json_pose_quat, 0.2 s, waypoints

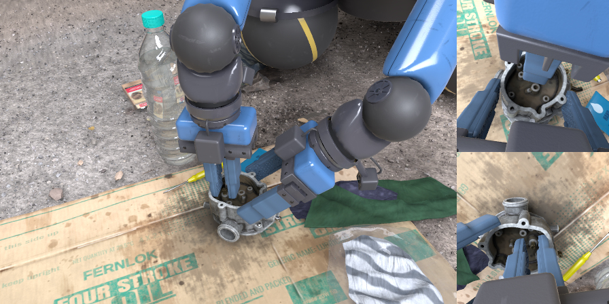R 606 -101 67, -1 0 -100, 20 -98 0, 15. L 595 -62 59, 22 -74 -64, -96 -29 0, 76. Camera 1003 142 491, -68 -40 -62, -44 89 -9
{"right": {"position": [0.606, -0.101, 0.067], "rotation": [0.001, -0.995, -0.102, 0.003], "gripper": 0.015}, "left": {"position": [0.595, -0.062, 0.059], "rotation": [0.254, 0.728, -0.537, 0.342], "gripper": 0.076}}

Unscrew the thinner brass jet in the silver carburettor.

{"right": {"position": [0.607, -0.102, 0.066], "rotation": [0.001, -0.995, -0.100, 0.002], "gripper": 0.020}, "left": {"position": [0.594, -0.062, 0.058], "rotation": [0.254, 0.727, -0.539, 0.342], "gripper": 0.066}}
